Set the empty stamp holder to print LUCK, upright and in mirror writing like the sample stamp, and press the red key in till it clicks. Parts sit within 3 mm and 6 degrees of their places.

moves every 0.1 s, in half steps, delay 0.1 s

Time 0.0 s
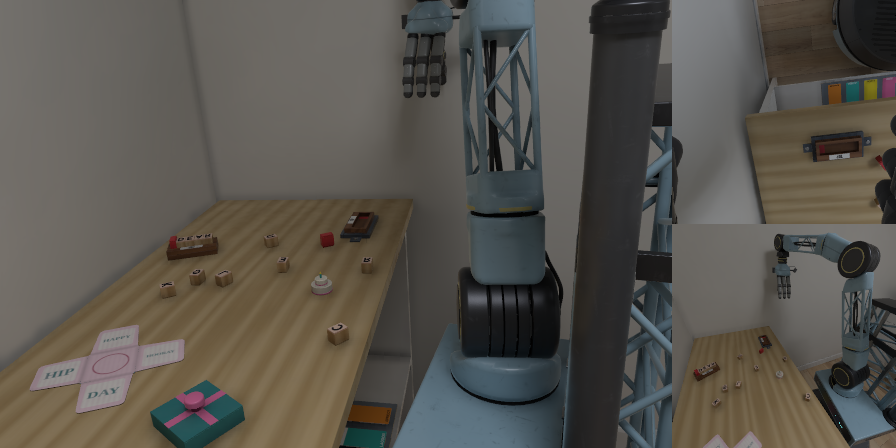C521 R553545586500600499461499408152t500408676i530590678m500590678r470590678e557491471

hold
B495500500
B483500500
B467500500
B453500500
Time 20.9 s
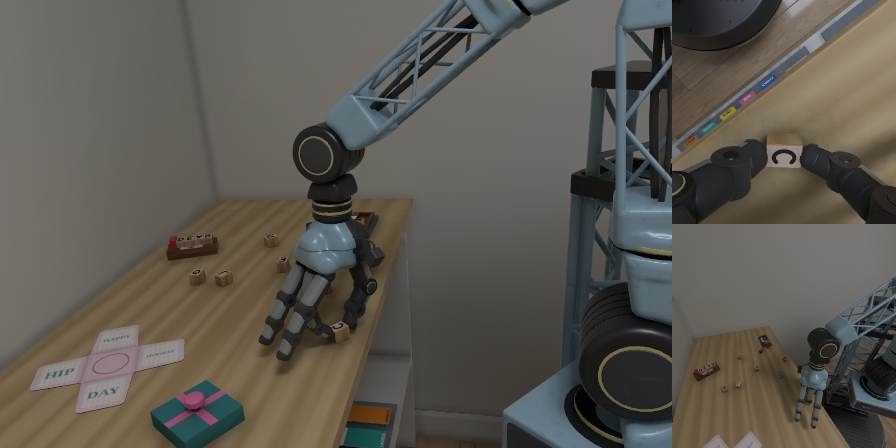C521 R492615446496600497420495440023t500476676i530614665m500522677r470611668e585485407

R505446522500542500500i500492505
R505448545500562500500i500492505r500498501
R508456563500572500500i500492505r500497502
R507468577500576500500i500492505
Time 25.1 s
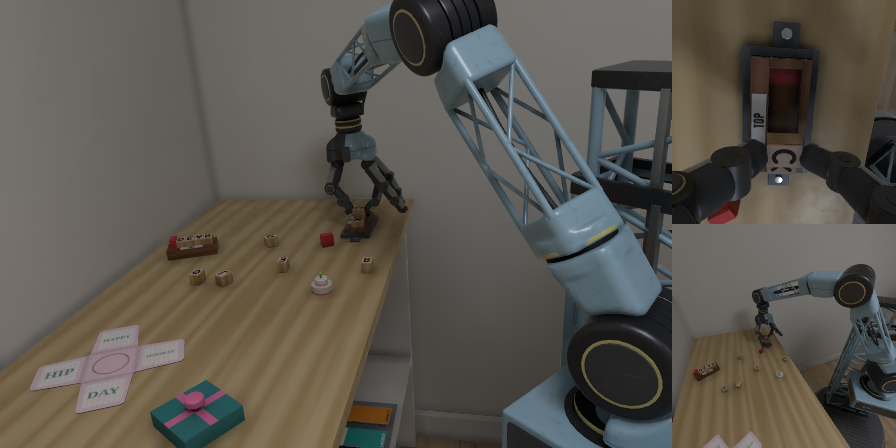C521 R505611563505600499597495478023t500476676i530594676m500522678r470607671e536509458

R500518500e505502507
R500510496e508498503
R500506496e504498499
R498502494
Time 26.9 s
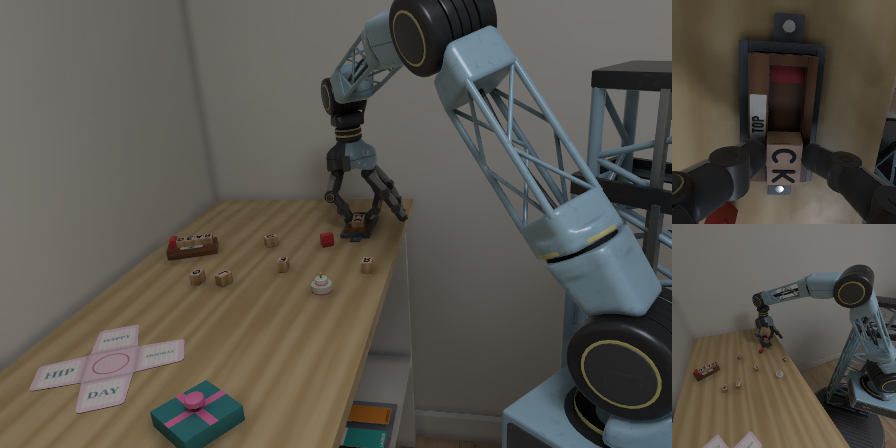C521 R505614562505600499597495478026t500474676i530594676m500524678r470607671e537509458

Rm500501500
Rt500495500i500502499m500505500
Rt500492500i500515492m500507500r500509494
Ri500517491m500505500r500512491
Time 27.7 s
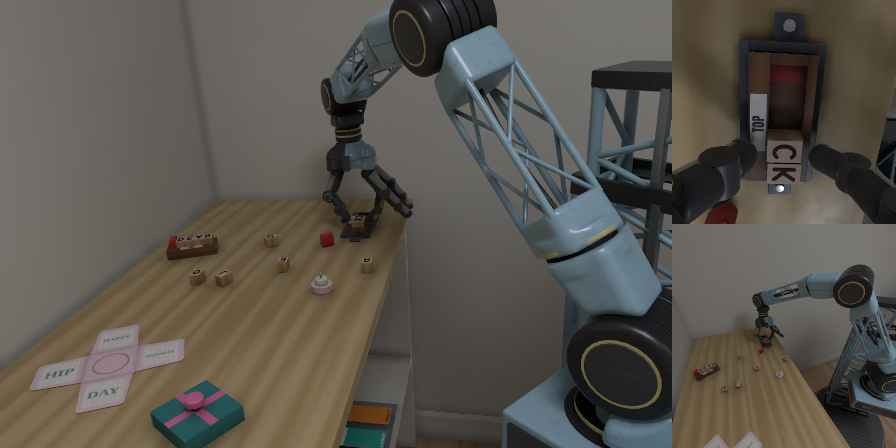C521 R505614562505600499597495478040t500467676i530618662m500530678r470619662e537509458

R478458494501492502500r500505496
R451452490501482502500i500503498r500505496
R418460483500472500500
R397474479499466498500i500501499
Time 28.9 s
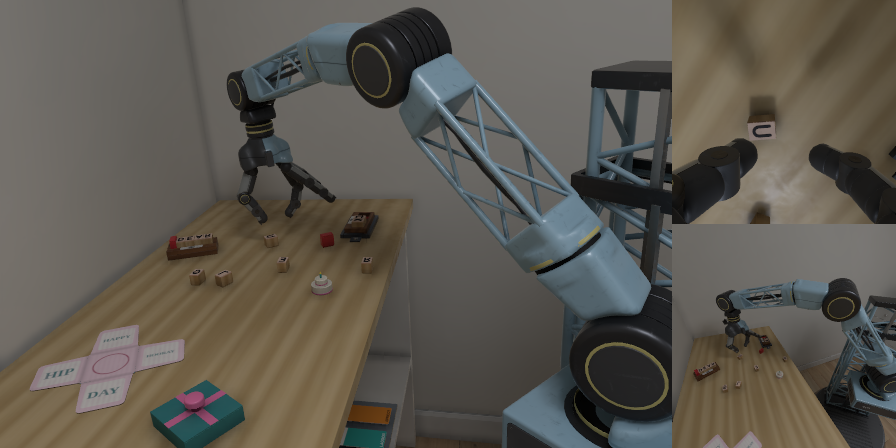C521 R455606552505600502594494533040t500467676i530624657m500530678r470625657e520520459

R490510497
R497504499501498502500
hold
hold
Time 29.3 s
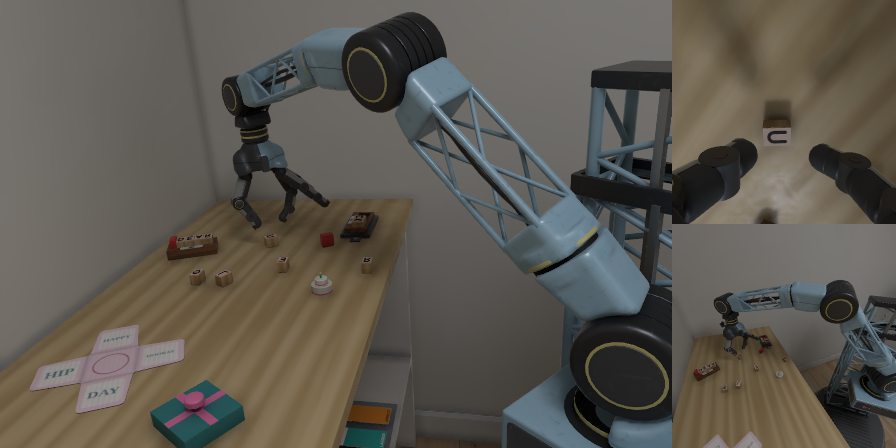C521 R454607552504600502593495535040t500467676i530624657m500530678r470625657e520520459

R497514497500496500500
R495528493500490500500
R495540493500490500500
R496540495500494500500
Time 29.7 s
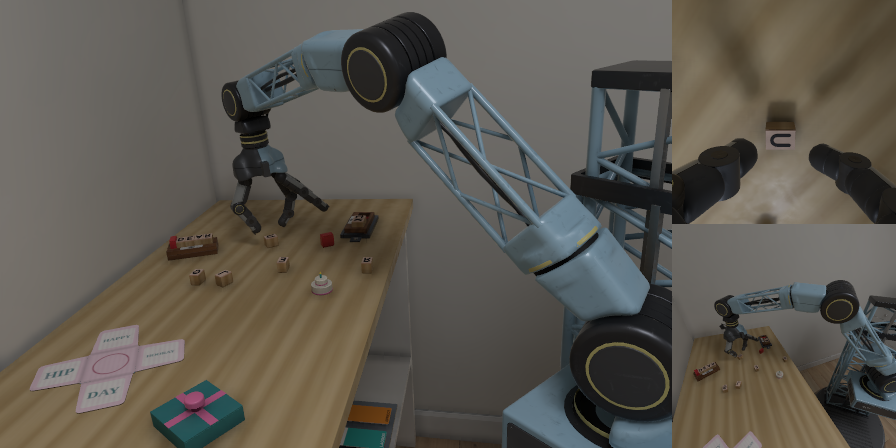C521 R453612551504600502592495540040t500467676i530624657m500530678r470625657e519521459

R499532496
R499520498500498500500
hold
R500502500
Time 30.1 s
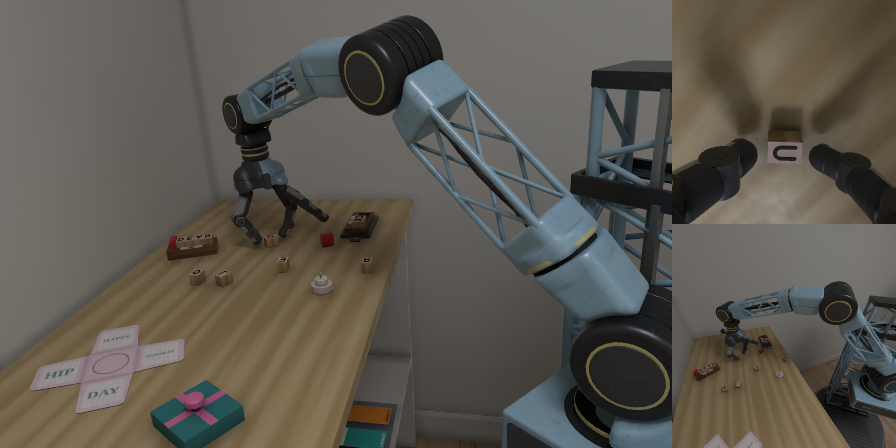C521 R453617551504600502591495541040t500467676i530624657m500530678r470625657e518521459

hold
hold
R500502500t500502500m500498500
R500504500t500505500m500495500
R500504500
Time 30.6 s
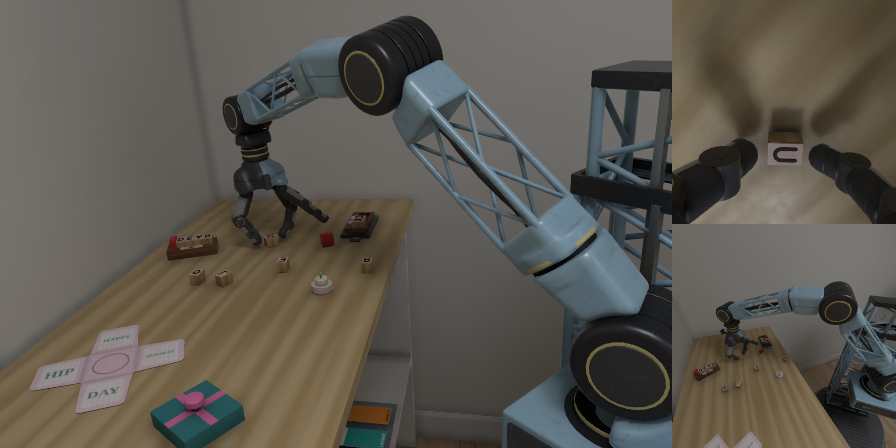C521 R453618551504600502591495541037t500468676i530624657m500528678r470625657e518521459

Rt500505500m500495500
Rt500505500m500495500
Rt500505500m500495500
Rt500505500m500495500
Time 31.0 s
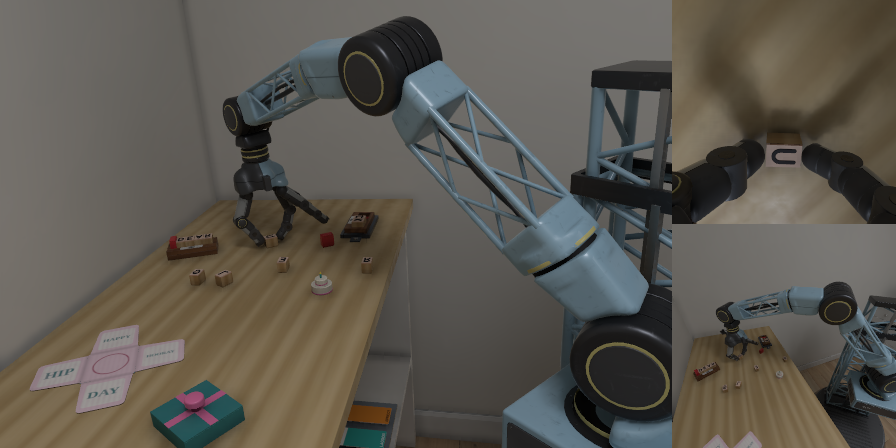C521 R453618551504600502591495541025t500474676i530624657m500523678r470625657e518522459

Rt500501500m500498499
Rt500503498i500497503m500493497r500497502
Rt500507497i500494505m500488495r500493506
R500498500t500508497i500493506m500487495r500493506
R500484500i500492506m500488496r500492506
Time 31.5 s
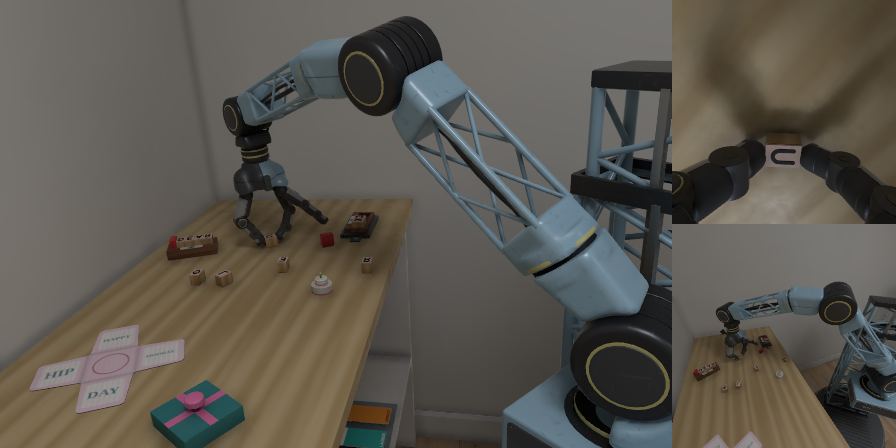C521 R453618551504600502591495541024t500474675i530622659m500522677r470622659e518522459

R502468499500498500500i500492506r500492506
R509454501500480500500i500492506r500492506
R517452504500460500500i500492505r500492505
R530456511500442500500i500492505r500492505
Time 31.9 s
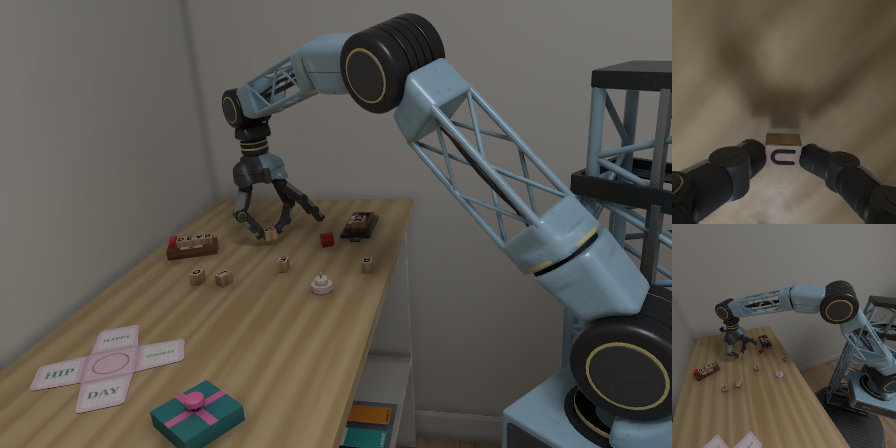C521 R454611551504600502587495549023t500475675i530612667m500521677r470612667e521519459

R543464515500432500500i500492505r500492505
R554472517500428500500t500508498i500492505r500492505
R559480517500428500500i500492505r500492504e556472510
R559488517500428500500i500492504r500495502e556474512
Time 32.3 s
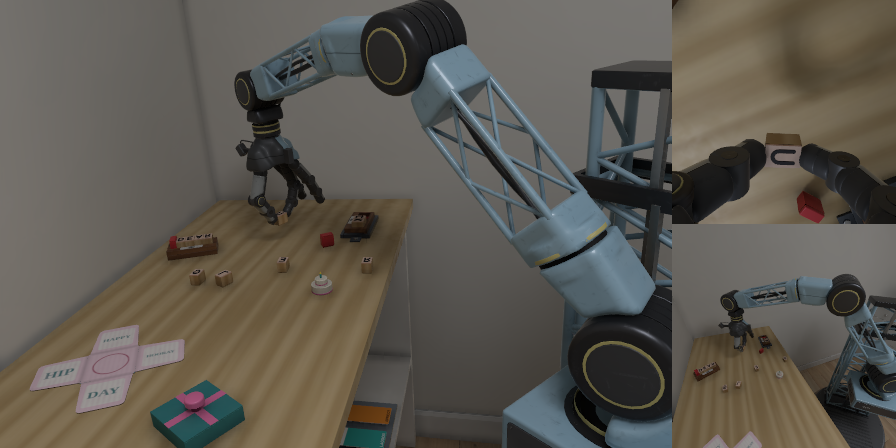C521 R463604554502600504554496584023t500475675i530603673m500521677r470602673e531513460

R560492521500426500500
R559494519500426500500r500496501
R561496518501428497500i500498501
R559496519502428499500
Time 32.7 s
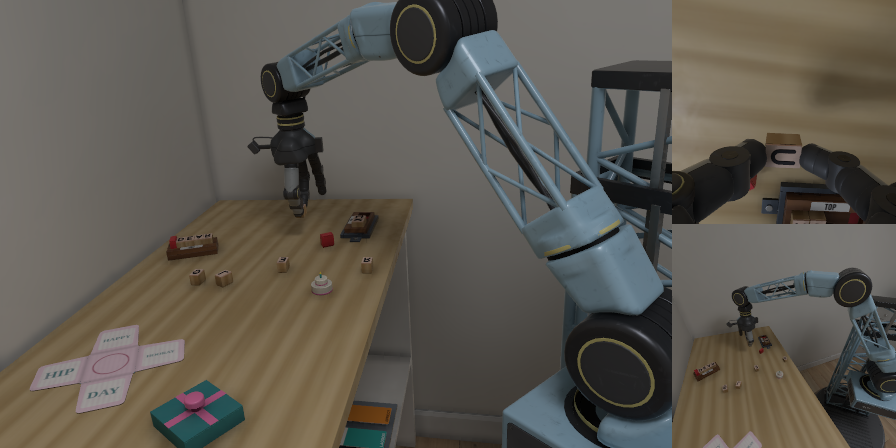C521 R475603558500600504505496600023t500475675i530596676m500521677r470596675e541509462

R559500519500426500500
R562500520500426500500
R562502520499428498500
R560502521499428498500
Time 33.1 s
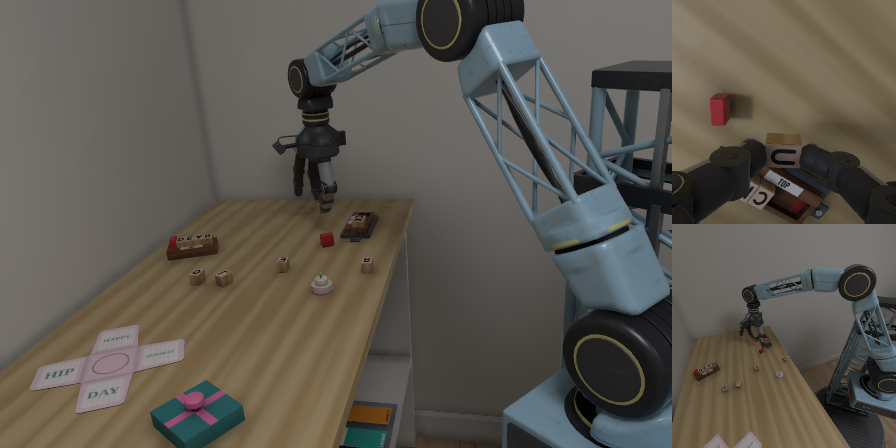C521 R487603562498600504454495589023t500475675i530595676m500521677r470594676e550506464

R560504521500426500500e548494517
R559506519500426500500e551494518
R559508517500428500500e543496515
R547512515500438500500e520500507
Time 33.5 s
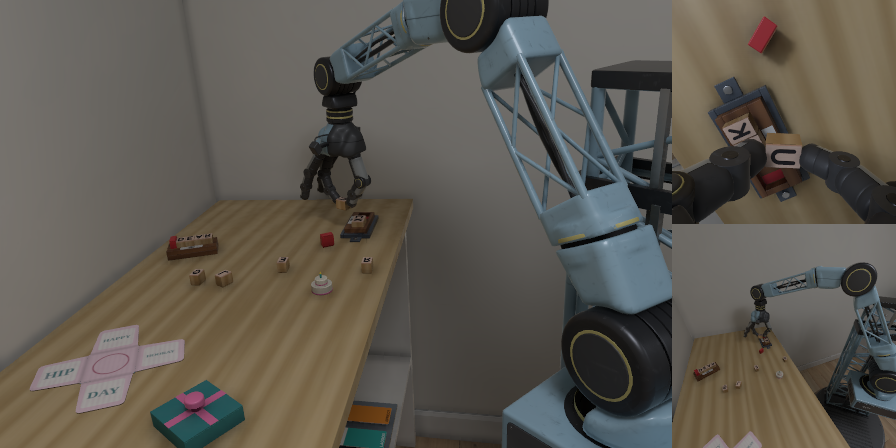C521 R500604566496600502416495554023t500475675i530595676m500521677r470594676e560505467

R538514513500452500500e500502500
R523512508502468499500e490502497
R510512504499480498500e491502499
R503506501499490498500e494502500
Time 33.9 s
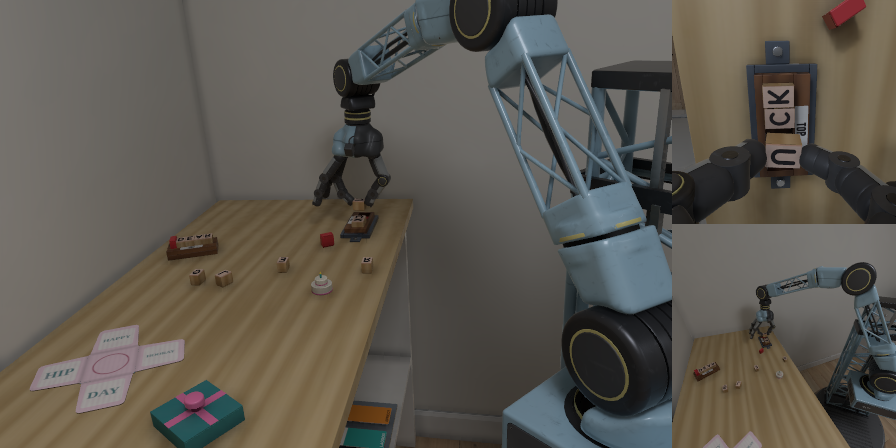C521 R506607568495600501403495525023t500475675i530595676m500521677r470594676e559506467

hold
hold
hold
R500506500500500500500
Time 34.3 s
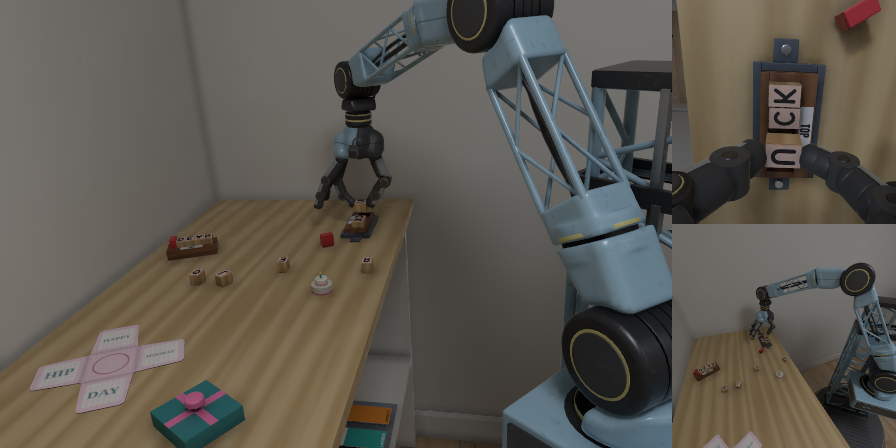C521 R506607568496600501403496523023t500475675i530595676m500521677r470594676e559506468

R501510502e488502498
R501520502e482504499
R498524501e482504499
R500524500e487504499
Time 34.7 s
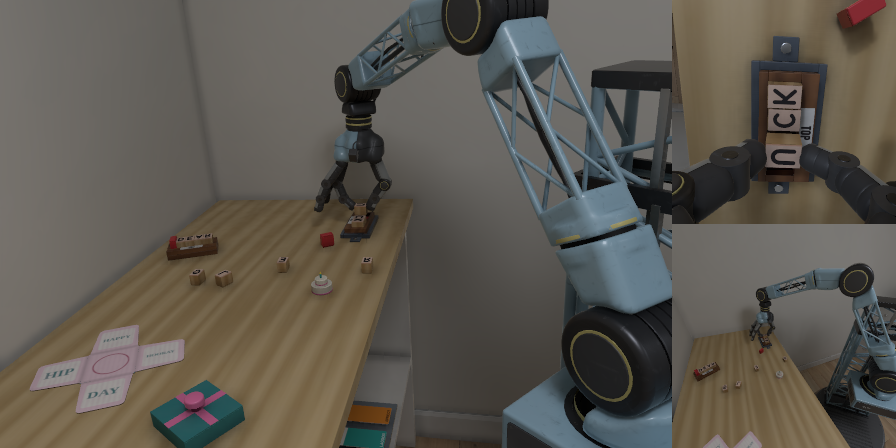C521 R506611568496600501403496522023t500475675i530595676m500521677r470594676e556507468

R500518500e486502497
R499512496e486502493
R500510494e488500492
R500506494500498500500
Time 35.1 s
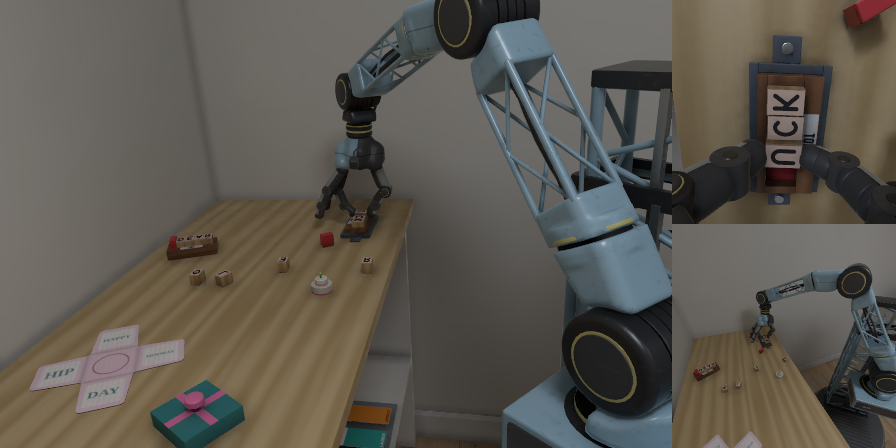C521 R506614568496600501403496523023t500475675i530595676m500521677r470594676e554507467

hold
hold
hold
R499502498t500504499m500494499
R499504498t500501500m500499500
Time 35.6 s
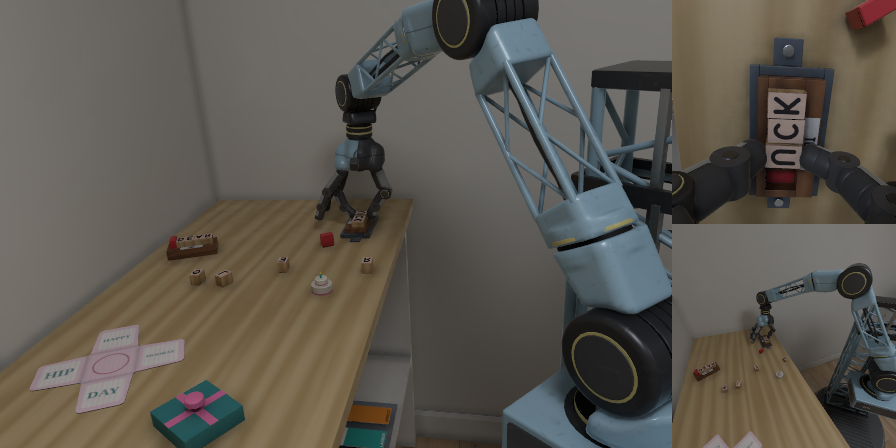C521 R506614568496600501402496522023t500475675i530595676m500521677r470594676e553507467

Rt500499500m500501500
Rt500499500
R500502500t500499500m500500499
Rt500498500i500502499m500501500r500502499
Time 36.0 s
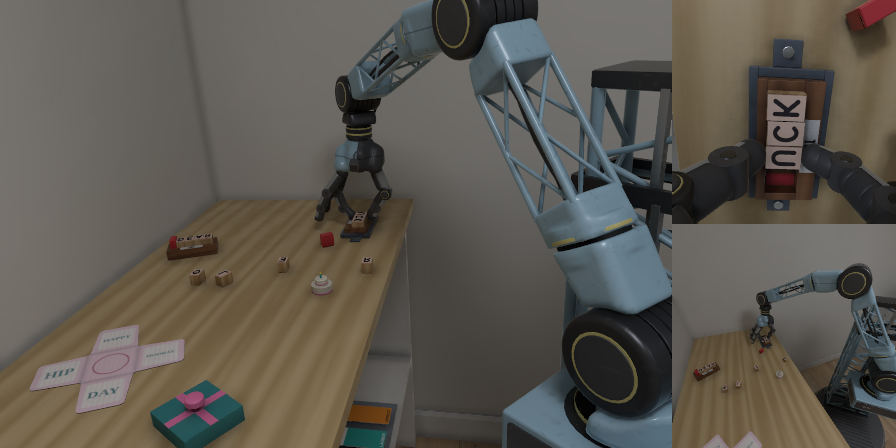C521 R506615567496600501402496522026t500474676i530595676m500523678r470594676e553507467

Rt500495500i500504498m500505500r500504498
Rt500492500i500516491m500508500r500517491
Rt500494500i500519489m500508500r500520489
Rt500497500i500519488m500505500r500517490
